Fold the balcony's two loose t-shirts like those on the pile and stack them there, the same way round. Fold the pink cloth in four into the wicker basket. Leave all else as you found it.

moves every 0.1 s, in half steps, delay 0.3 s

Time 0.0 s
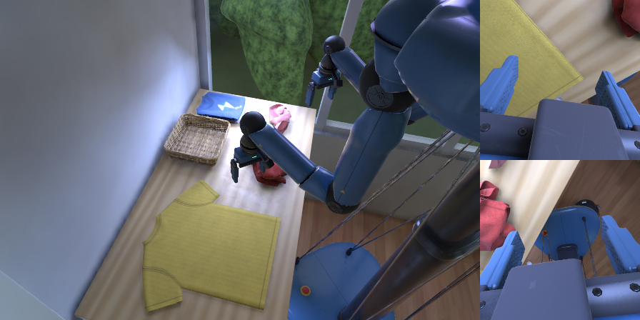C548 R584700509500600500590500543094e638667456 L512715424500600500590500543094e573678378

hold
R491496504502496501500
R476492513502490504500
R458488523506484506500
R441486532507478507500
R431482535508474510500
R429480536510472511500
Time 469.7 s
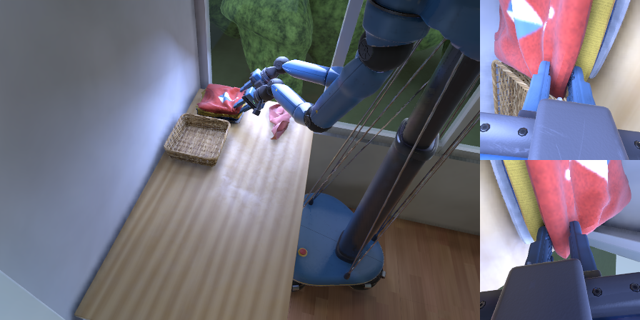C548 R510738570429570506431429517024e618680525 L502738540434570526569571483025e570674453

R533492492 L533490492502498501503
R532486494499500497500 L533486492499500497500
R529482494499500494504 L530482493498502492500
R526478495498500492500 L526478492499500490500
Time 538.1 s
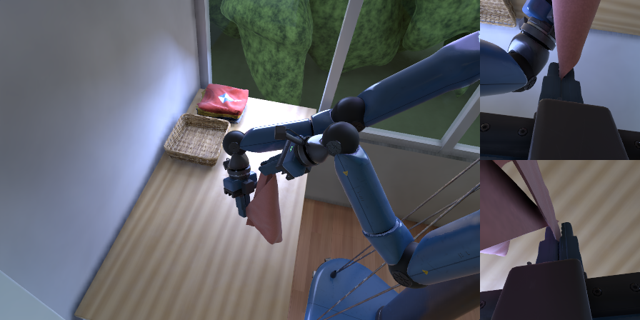C548 R508716385514587454420482443006e575637413 L518661386438574526463503407005e597667325

hold
hold
hold
hold
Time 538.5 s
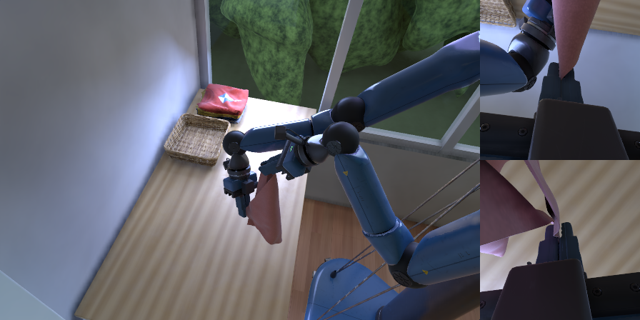C548 R508716385514587454420482443006e575637413 L518661386438574526463503407005e597667325

hold
hold
hold
hold
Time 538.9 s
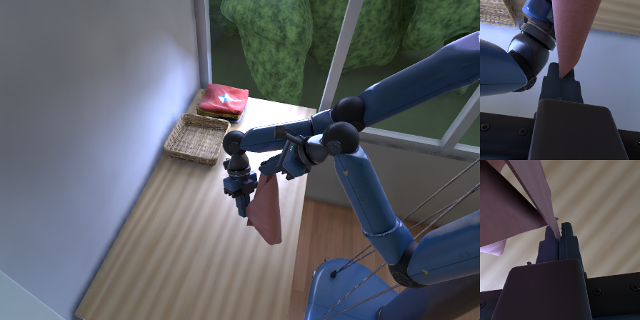C548 R508716385514587454420482443006e575637413 L518661386438574526463503407005e597667325

hold
hold
hold
hold
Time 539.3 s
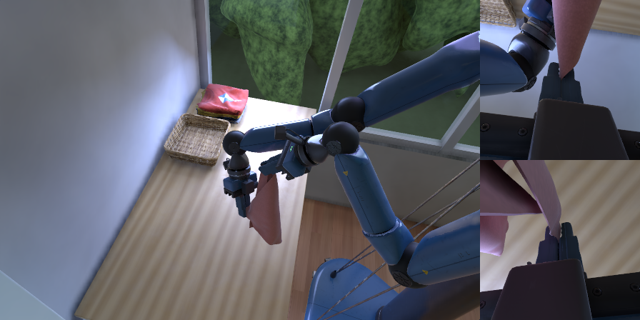C548 R508716385514587454420482443006e575637413 L518661386438574526463503407005e597667325

hold
hold
hold
hold
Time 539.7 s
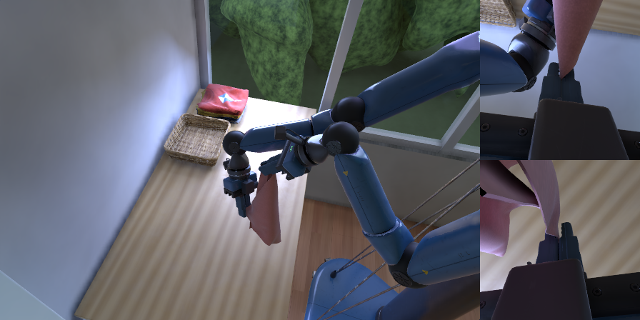C548 R508716385514587454420482443006e575637413 L518661386438574526463503407005e597667325

hold
hold
hold
hold
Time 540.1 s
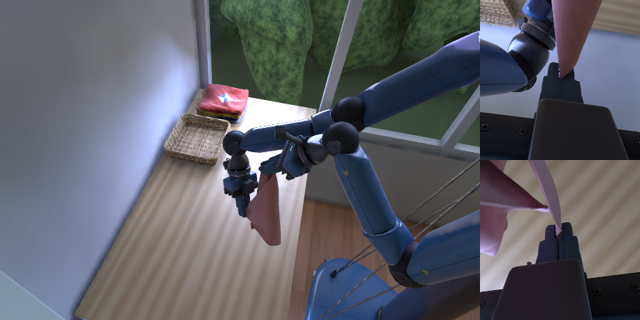C548 R508716385514587454420482443006e575637413 L518661386438574526463503407005e597667325

hold
hold
hold
hold
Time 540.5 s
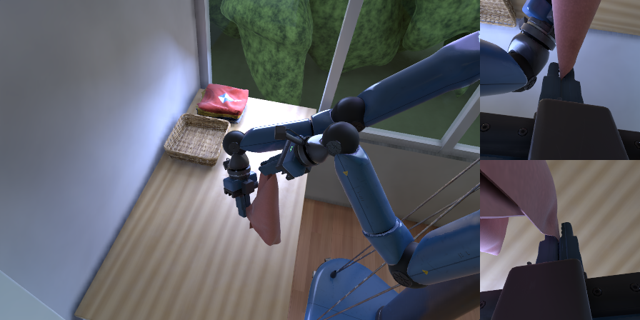C548 R508716385514587454420482443006e575637413 L518661386438574526463503407005e597667325

hold
hold
hold
hold
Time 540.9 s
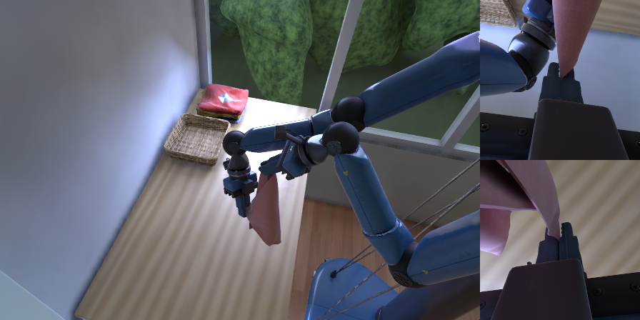C548 R508716385514587454420482443006e575637413 L518661386438574526463503407005e597667325

hold
R502498501
R502498508503504502500 L499502497501496498500
R501498517505510503500 L500504493504492498500
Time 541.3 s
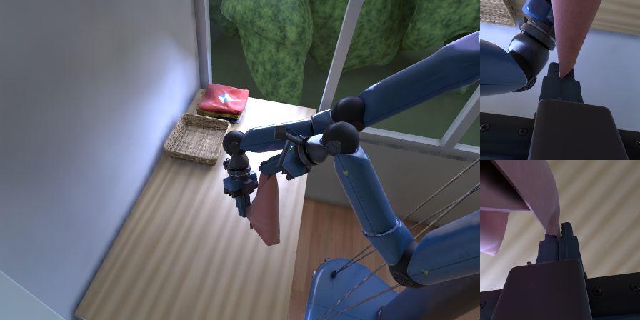C548 R508716385514587454420482443006e575637413 L518661386438574526463503407005e597667325

R503496525506516506500 L500504488509486496500
R503492533507520507500 L501506484512482496500
R504490535509520508500 L501508484513480494500
R505488534509520508500 L499510483511480493500
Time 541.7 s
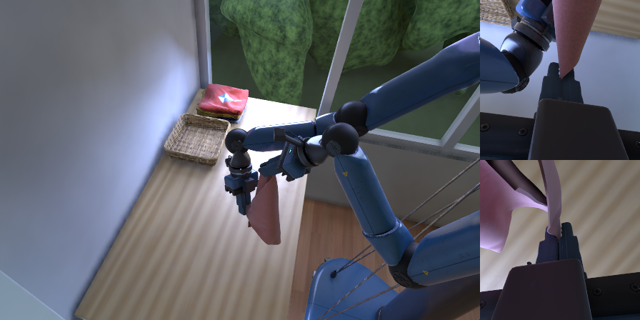C548 R508716389508589456417482448006e581643414 L518662385438574525469507405005e598667324

R504488531509522508500 L499510483511480493500
R503488530509522508500 L499508483511480493500
R502486527509522508500 L499508483513480494500
R503486525509522508500 L500510481512480496500
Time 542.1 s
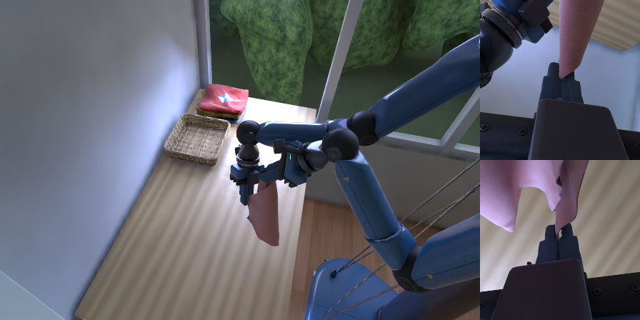C548 R509713397496592462410480461006e591652415 L518664381438575523485517403005e599667322

R503484523509520508500 L500510481510480495500
R504482521509520508500 L499508483511480493500
R506482520509520508500 L499508483513480494500
R510480518509520508500 L501508484513480494500
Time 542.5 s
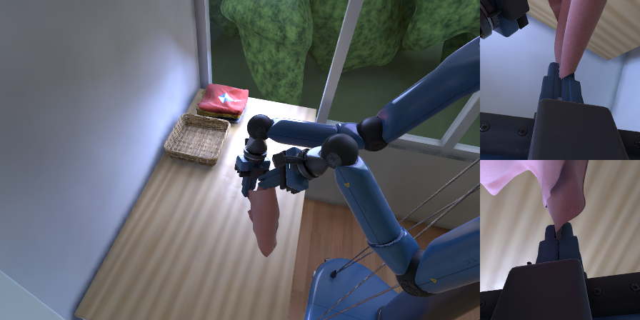C548 R510710402484594470406476474006e599657415 L517666377438576520501526404005e601668320

R511478516509520508500 L501508484513480494500
R515476514509520508500 L499508483511480493500
R519476512507520507500 L499508483511480493500
R519474512507520507500 L499508483513480494500
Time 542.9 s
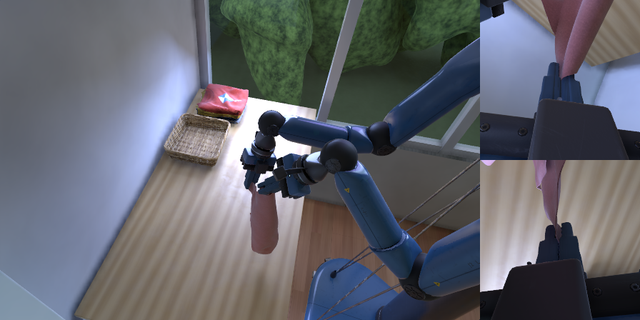C548 R512705407475595480405472487006e606660415 L517668373439577519517535408005e602668318

R520474510510520506500 L499510483513480494500
R521474508510520506500 L499510483513478494500
R522474506509518508500 L500508481511478493500
R521474504507518507500 L500508481511480493500
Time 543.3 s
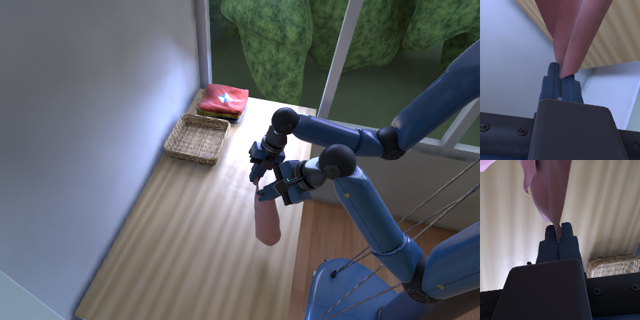C548 R515700409468594489405467498006e612663414 L517670370440578517531542415005e603668317

R521474504507520507500 L499508483513480494500
R522472502507520507500 L499508483512480496500
R526472500509518505500 L499508483512480496500
R527472498509518505500 L499508483513480494500
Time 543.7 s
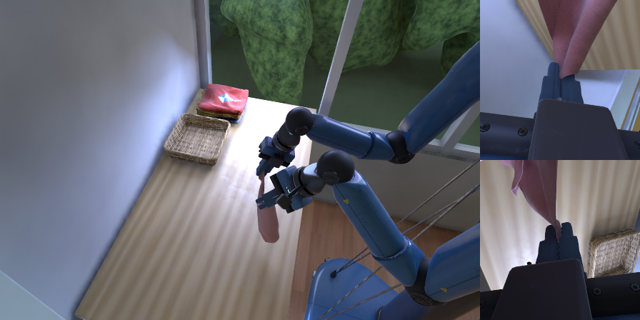C548 R521694410461592502409461511006e619665412 L516672366442580515548549427005e604669316

R529474499507518507500 L499510483511480493500
R532472498507518507500 L501510484511480493500
R534472498507518507500 L501508484513480494500
R534472498509518508500 L499508483513480494500
